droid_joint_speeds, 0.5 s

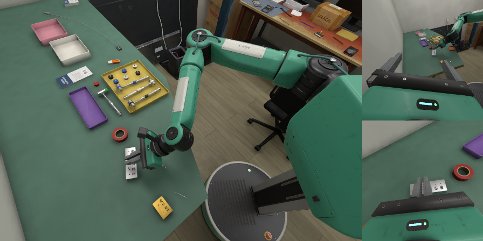R joints 83 36 -99 112 -157 68 87, 676 -94 952, 82 10 -57, 13 -99 1, 6. L joints 32 47 7 95 -62 80 -66, 600 376 1167, 36 -92 -13, -90 -30 -33, 110. Torso joints 624. Camera 546 107 1524, -9 -53 -84, -100 7 6

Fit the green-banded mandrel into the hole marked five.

[-0.08, -0.01, -0.02, -0.04, -0.09, -0.03, 0.03, 0.93, 0.00, 0.00, 0.00, 0.00, 0.00, 0.00, 0.00, 0.00, 0.000]
